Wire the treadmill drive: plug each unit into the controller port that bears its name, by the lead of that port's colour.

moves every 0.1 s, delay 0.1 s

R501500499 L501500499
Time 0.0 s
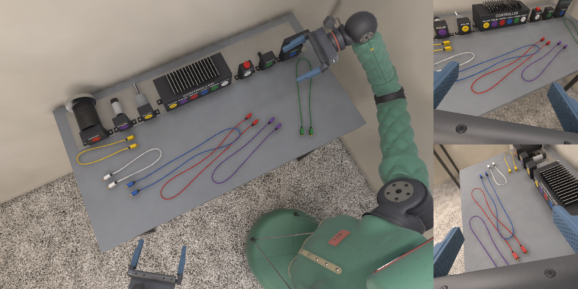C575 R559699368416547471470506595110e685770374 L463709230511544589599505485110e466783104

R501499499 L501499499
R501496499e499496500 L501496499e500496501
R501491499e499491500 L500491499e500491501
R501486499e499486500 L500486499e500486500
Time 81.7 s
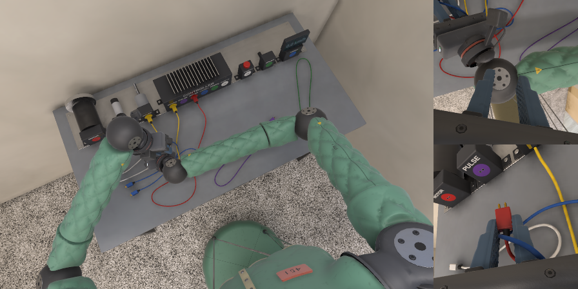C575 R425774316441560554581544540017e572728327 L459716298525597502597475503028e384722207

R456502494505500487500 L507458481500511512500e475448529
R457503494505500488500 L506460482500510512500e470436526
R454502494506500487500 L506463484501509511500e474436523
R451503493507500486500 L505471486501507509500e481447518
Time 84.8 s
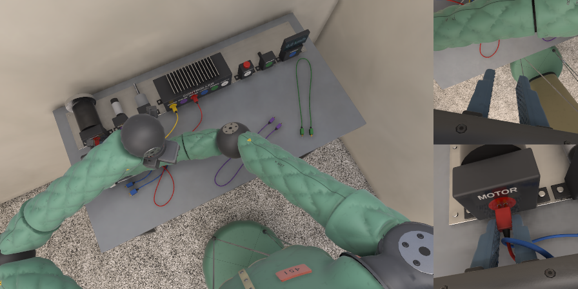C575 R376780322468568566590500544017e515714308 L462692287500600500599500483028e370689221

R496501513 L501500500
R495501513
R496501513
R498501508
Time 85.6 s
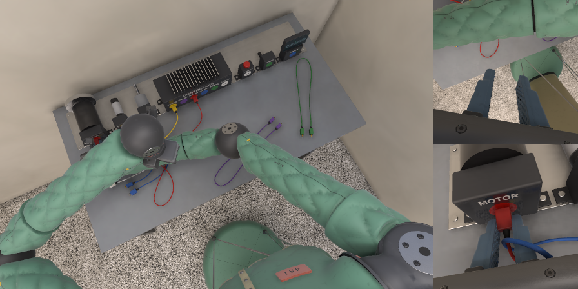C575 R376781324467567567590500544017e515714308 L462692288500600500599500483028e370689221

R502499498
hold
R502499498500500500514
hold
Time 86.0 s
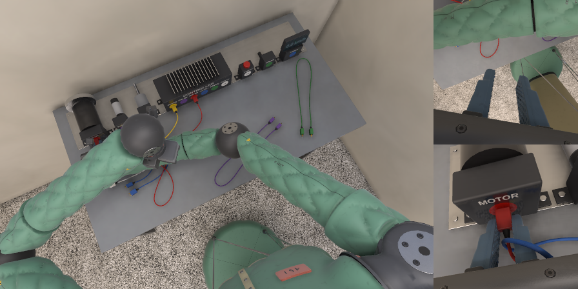C575 R376781324467567567590500544017e515714308 L462692288500600500599500483028e370689221

hold
hold
R502499499
R504495495
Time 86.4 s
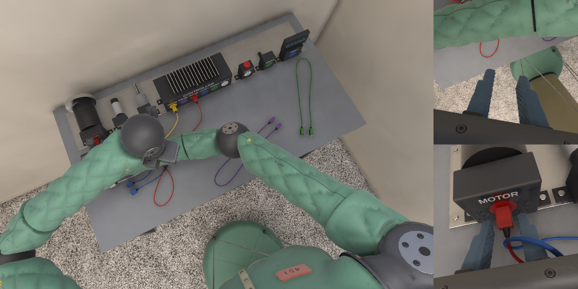C575 R376780323467567567590500544031e515714308 L462692288500600500599500483028e370689221

R507490489
R514484483e508497509 L502500499
R523481480
R536484483
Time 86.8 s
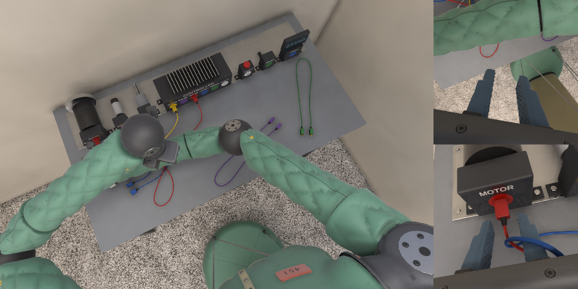C575 R381775317467567567590500544031e519714312 L462692287500600500599500483028e370689221

R547490488
R555494492499500499500
R558496493 L502501500
R561497494 L507504502500501500500e499492503
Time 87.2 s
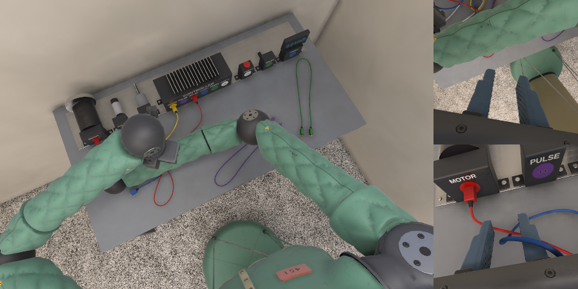C575 R402771314467568566589500545031e536716322 L462692288500600500599500483028e370689221

R561497493 L515510506500503500500e498483509
R560497494 L526517512500504500500e499474518
R561498494 L535525517500506500500e503468528
R561498494499501500500 L541530520500507500500e509465536
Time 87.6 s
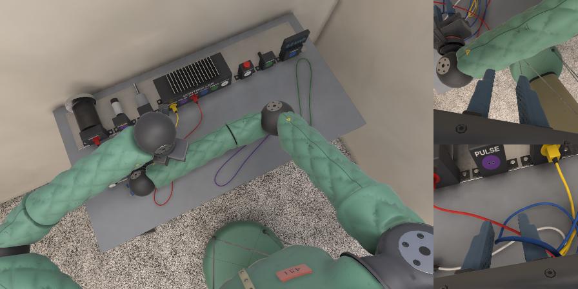C575 R426770312467568566589500545031e556718330 L471699292500600500597500478028e370680228

R561497494 L544533521500507500500e513466540
R560497494 L544532522500507500500e521486540
R561497494500500499500 L544532522501507500500e528507538
R561498493 L545534522501507499500
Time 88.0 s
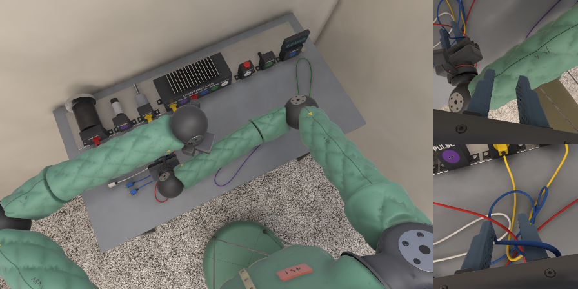C575 R451769310468568565590500545031e577718335 L488712302500600499595500468028e378673245

R559497493 L544533521500507499500
R560498493499501499500 L544533521500507500500
R559497494 L543532521501507500500
R559497494 L544533521501507500500
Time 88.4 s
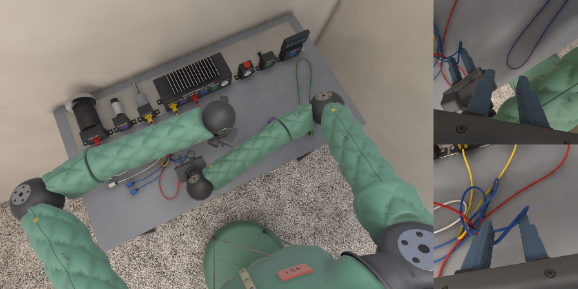C575 R475767308469569565590500544031e599716337 L505726312500600499591500458028e393682259

R558497493500500500500 L543532521501507500500
R558498493e553486499 L542532521501507500500
R558498493 L542532521501507499500
R557497493 L542532521500507499500
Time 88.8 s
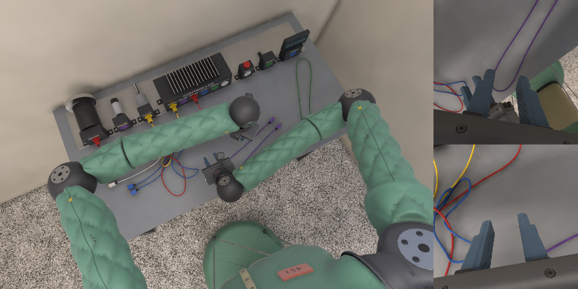C575 R499766306468569565590500544031e621711337 L523739322500600500586500449028e409688270

R558498492499500499500 L542532521500507500500
R556497493 L542532520501507500500
R553498494 L542532520501507500500
R542498494 L542532521501507500500
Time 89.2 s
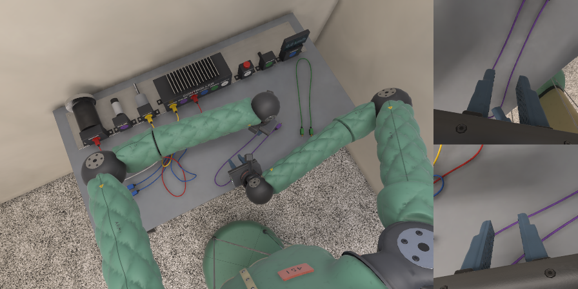C575 R523765305469570564590500544031e645704333 L540753331499600499581500441028e427694279

R529499495e528485493 L541531521501507499500
R514499497 L541532521501507499500
L541533521501507499500
R500500499 L541531521501507500500e550517507
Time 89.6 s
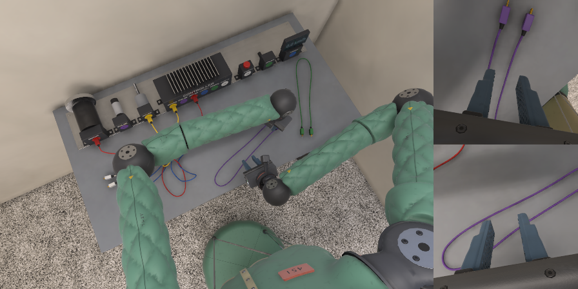C575 R531764304469570564590500544031e653700331 L557766341500600499574500433028e445699285

L538529519501506500500e548519503
L529522514501505500500
L518514508501503500500
L508506504
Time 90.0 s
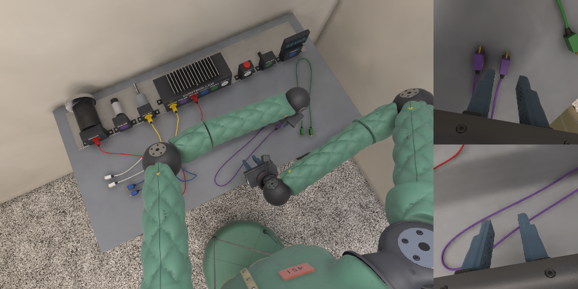C575 R531764304469570564590500544031e653700331 L570776348499600500569500428028e461704287

hold
L499499499500500499500
hold
L499500499
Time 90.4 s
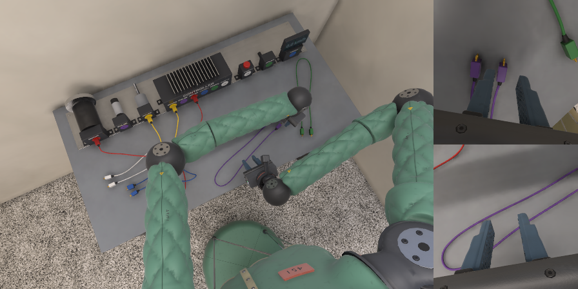C575 R531764304469570564590500544031e653700331 L570776348500600500569500428028e462704287

hold
R499501498 L498500499
R498501498 L497500498
R498501498
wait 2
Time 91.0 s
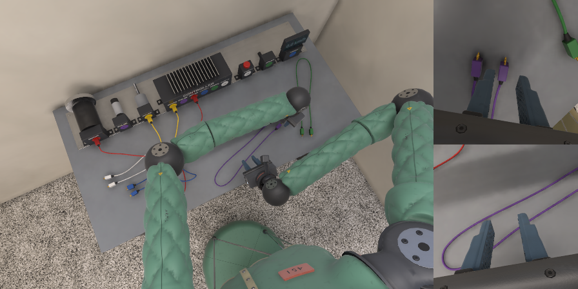C575 R530765304469570564590500544031e652701331 L569776348500600500569500428028e461704287

L500501499
L499507499500499500500
L499515499501498500500
L499523500501497500500
L499526500
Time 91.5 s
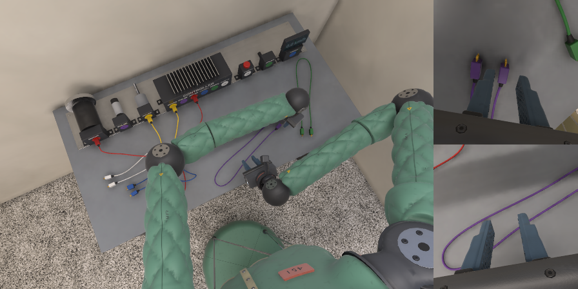C575 R531765304469570564590500544031e652701331 L569780348500600500570500429028e462706286

L499523499
L500515499500499500500
L500507499
hold
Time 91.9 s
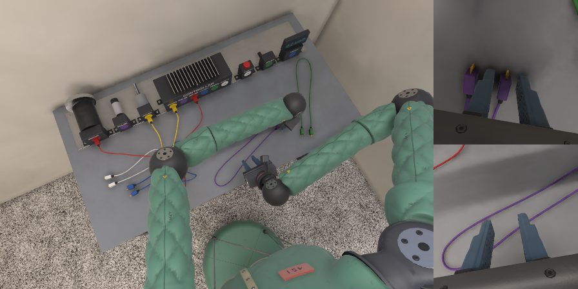C575 R531765304469570564590500544031e652701331 L569788348500600500572500430028e464709285

hold
L499500499501500500472
hold
hold
hold
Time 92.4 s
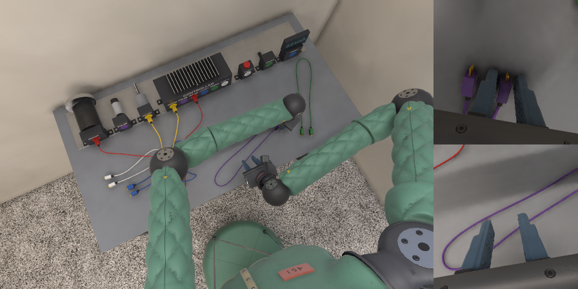C575 R531765304469570564590500544031e652701331 L569789348500600501572501431012e464709285

hold
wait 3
L500492499
L498485499499499499500
L494480499498497498500
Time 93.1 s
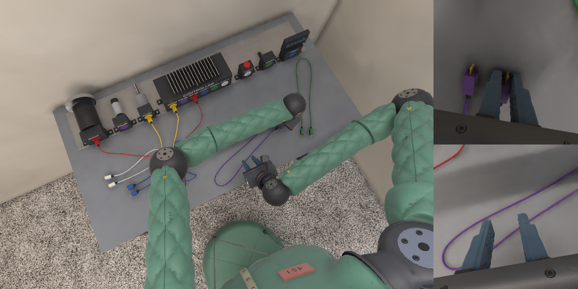C575 R531765304469570564590500544031e652701331 L569786348500600500572500431012e463708285

L488482498497493497500
L481486499495489495500
R499500499 L477491499494485492500
R498500503499500502500 L473495499493483491500
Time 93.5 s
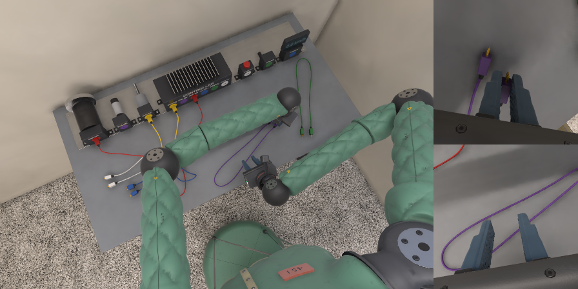C575 R530765304469570564590500544031e652701331 L562780348508600495581491442012e454709282

R498501509497500505500 L474496499494483491500
R497502517495500510500 L474496501495483491500
R496502524493500514500 L474496501495483490500
R495502529492500517500 L474495500496483489500
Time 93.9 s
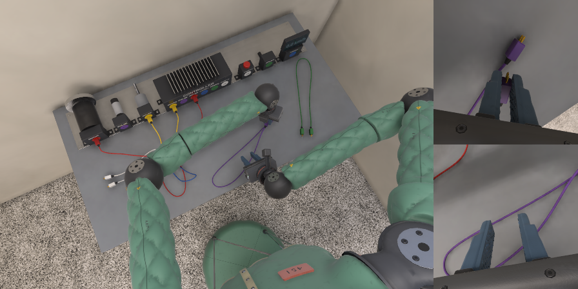C575 R529765311460570559589514544031e660695330 L552778348523597491590475465012e441715274

R495502531491500518500 L474495501496483489500
R495501532491500518500 L474495501497483489500e474518474
R495501532491500518500 L473495502498483489500e475518472
R495501532491499518500 L473495502499483489500
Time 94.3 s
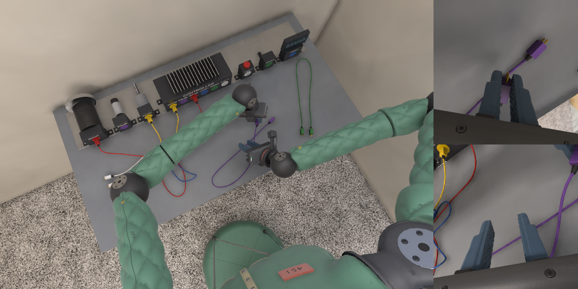C575 R526766324443566550582541540031e671687326 L541776349540592495591460488012e430722263

R495501532491499518500 L473495503499483489500
R495501530491499517500 L474495502500483489500
R495500528492500516500 L473495503501483489500
R496500521494500513500 L473494503501483489500
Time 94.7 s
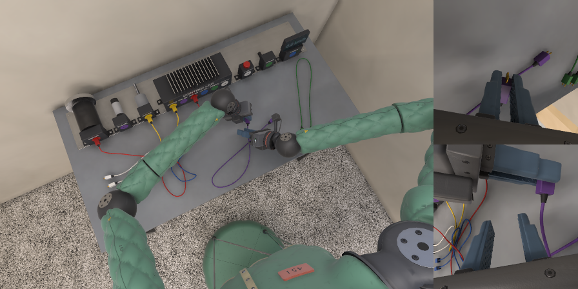C575 R524766337428556541569564533031e678684322 L530774350553584507584446510012e420727250

R498500514496500509500 L473494503502483489500
R499500506 L472494504503483489500
L473495504503484490500
L478495503503487491500
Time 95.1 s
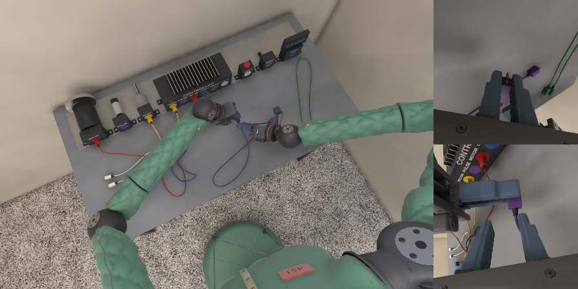C575 R523766341424552539564571530031e679685320 L519771352562575523570434526012e412733236

L484496502503490494500
L490499501502494497500
hold
hold
